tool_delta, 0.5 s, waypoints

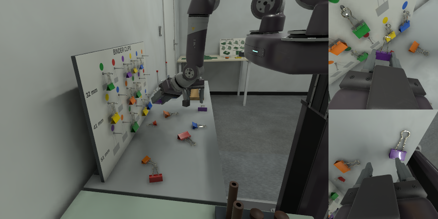R 151 366 960, -1 99 -15, 99 3 16, 67. L -41 282 778, -64 64 42, 74 36 57, 41. Base. Camera 425, -2 39 92, 100 5 0

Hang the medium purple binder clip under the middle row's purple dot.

R515555493507467541499 L577523515543530435490 B500500500
